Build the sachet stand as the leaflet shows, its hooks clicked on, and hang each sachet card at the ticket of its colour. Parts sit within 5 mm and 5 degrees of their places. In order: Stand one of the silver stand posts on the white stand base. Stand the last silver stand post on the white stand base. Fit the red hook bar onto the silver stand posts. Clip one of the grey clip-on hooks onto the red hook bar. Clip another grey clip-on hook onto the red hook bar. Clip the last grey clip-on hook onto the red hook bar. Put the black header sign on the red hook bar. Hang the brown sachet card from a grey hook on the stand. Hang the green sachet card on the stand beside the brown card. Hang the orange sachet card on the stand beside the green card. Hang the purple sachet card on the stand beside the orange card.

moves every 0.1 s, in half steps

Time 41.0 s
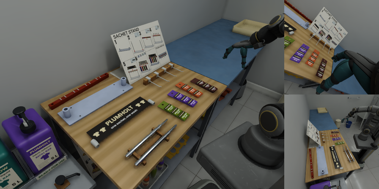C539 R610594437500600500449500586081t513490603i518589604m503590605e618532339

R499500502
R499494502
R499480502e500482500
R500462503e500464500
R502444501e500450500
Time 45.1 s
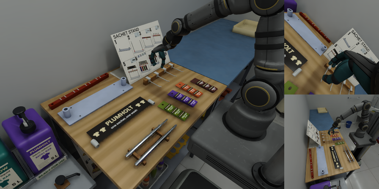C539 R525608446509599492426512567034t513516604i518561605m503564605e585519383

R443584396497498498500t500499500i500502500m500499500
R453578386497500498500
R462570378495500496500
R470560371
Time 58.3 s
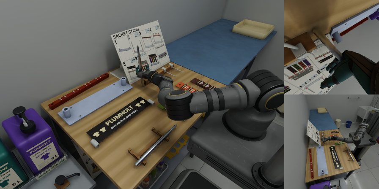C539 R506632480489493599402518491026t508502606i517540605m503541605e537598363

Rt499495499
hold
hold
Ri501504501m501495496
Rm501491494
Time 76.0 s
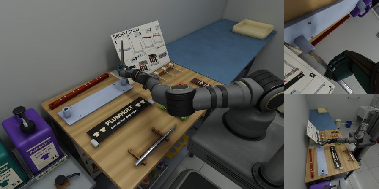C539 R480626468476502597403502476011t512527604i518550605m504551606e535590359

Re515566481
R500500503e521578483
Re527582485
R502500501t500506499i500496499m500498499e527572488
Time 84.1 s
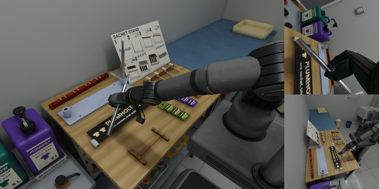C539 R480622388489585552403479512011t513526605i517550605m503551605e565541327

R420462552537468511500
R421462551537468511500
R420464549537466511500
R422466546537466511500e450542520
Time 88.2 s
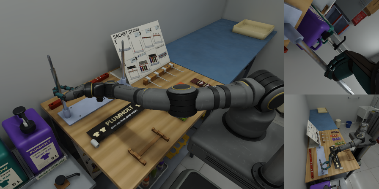C539 R421615400414501552448500414011t512526605i517550605m503551605e535586356

hold
R502520501
R502540501
R503556502
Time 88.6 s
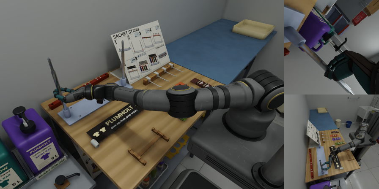C539 R421619400414501552448499414011t512526605i517550605m503551605e535588357

R503556502
R503538502
hold
R502506501
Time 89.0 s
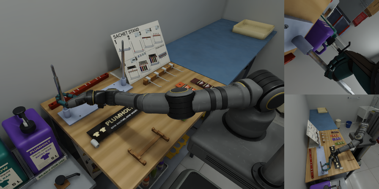C539 R421625401414501552448499414011t512526605i517550605m503551605e536592359

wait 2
R502498501
Rt500506499i500496499m500499500
R504498501t500499500i500499500m500499500
Ri500501500m500501500
R506498499t500499500i500502500m500502500
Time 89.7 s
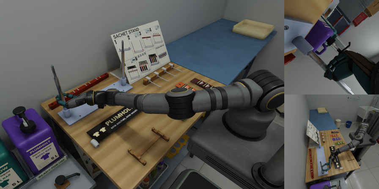C539 R422625400414501552448499414014t512524605i517551605m503551605e536592359

R515498494t500499500i500503500m500503500
R533498483t500498500i500503500m500503500e509492449
R553500483494506498500t500492500i500508500m500508500
R569498495484514495500t500488500i500513500m500513500
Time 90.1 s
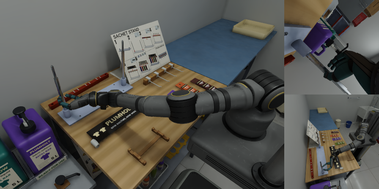C539 R424625399414501552448499414018t512523605i517554605m503554605e536591353

R576498515474524491500
R575500530468530489500
R572502537464532488500
R570502540462534487500
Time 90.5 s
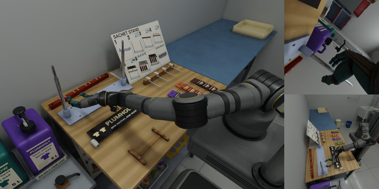C539 R438626402423514562436490424041t512512605i517566605m503566605e538583343

R569502542462534487500
R567502544462534487500
R563502543462532487500e510444490
R559502542462532487500
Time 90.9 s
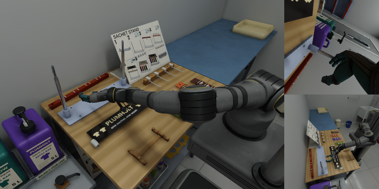C539 R449627409437533570423481440042t512512605i517566605m503567605e540574340

R555502540462532487500
R554502538462534487500
R552500537462534487500
R548502536462534487500
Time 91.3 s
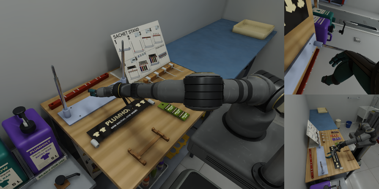C539 R457628414451550572413476457042t512512605i517566605m503567605e541564341

R545502534462532487500
R540502533462532487500
R539502532462532487500
R535502529462532487500
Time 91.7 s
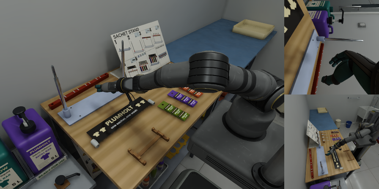C539 R464629419468567567405476478042t512512605i517566605m503567605e543554347

R533504525462534487500
R530504523462534487500
R527506521462534487500
R524506518462532487500
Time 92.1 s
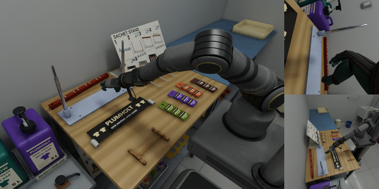C539 R470631423485582556402481501042t512512605i517566605m503567605e546546356

R522506514462532487500
R520506510462532487500
R515506507461532488500
R512506504461532488500
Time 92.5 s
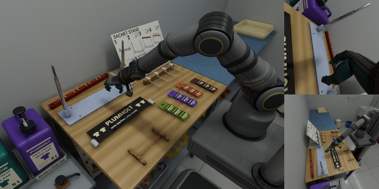C539 R474632424500592539403491522042t512512605i517566605m503567605e549540369

R510506500461532488500
R508508496462532487500
R506510492462532487500
R504512491462532487500
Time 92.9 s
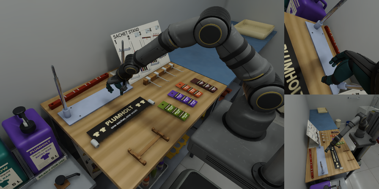C539 R476634423513598515409506542042t512512605i517566605m503567605e551540380

R504512491461532488500
R506514492463532489500
R506518492467528490500
R505528494474522491500
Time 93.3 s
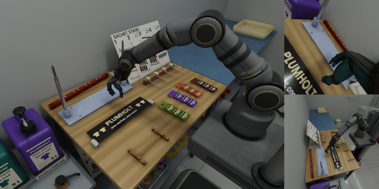C539 R477637421520598492419521554042t512512605i517566605m503567605e551543386

R502528497484514495500
hold
hold
R502502501
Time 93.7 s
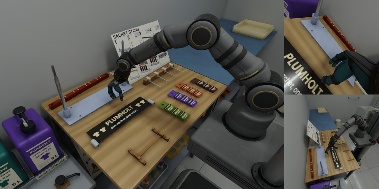C539 R477640420522596484423527557042t512512605i517566605m503567605e550546388

hold
hold
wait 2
B507501500
B518503500
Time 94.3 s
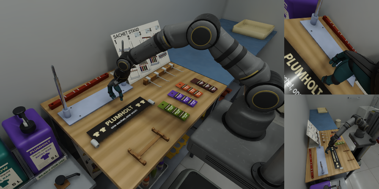C539 R477640420521596484423527557042t512512605i517566605m503567605e549546389

R498502503498500499500 B531505501
B543507501
B553508501
B559509501
